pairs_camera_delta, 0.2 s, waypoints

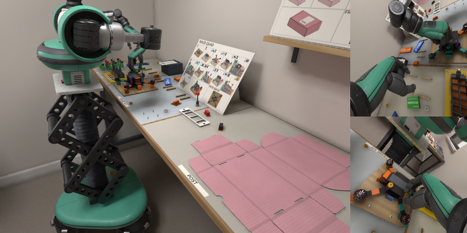R -228 -275 1377, 1 88 47, -86 24 -44, 11, tips 15 33 125, 24 59 125, 7 59 125, -10 40 66, -22 40 59. L -270 -452 1517, 1 88 47, -92 -17 35, 21, tips 15 -22 125, 15 -72 125, 6 -43 74, -10 -40 66, -22 -39 60. Base. Camera 494, -1 -88 -47

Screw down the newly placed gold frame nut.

R: position x=-1 y=+1 z=-1 rotation rx=+0.1 ry=+7.6 rz=+4.0 grip=-11 thumb thumb_x=+1 thumb_y=+11 thumb_z=-4 index index_x=-1 index_y=-3 index_z=-2 middle middle_x=-1 middle_y=-4 middle_z=-2 ring ring_x=+0 ring_y=+0 ring_z=-2 little little_x=+1 little_y=+0 little_z=-3 | L: position x=+0 y=+0 z=+0 grip=+1 thumb thumb_x=+0 thumb_y=+0 thumb_z=+0 index index_x=+0 index_y=+0 index_z=+0 middle middle_x=+0 middle_y=+0 middle_z=+0 ring ring_x=+0 ring_y=+0 ring_z=+0 little little_x=+0 little_y=+0 little_z=+0 | base forward=+0 left=+0 turn_left=+0.0
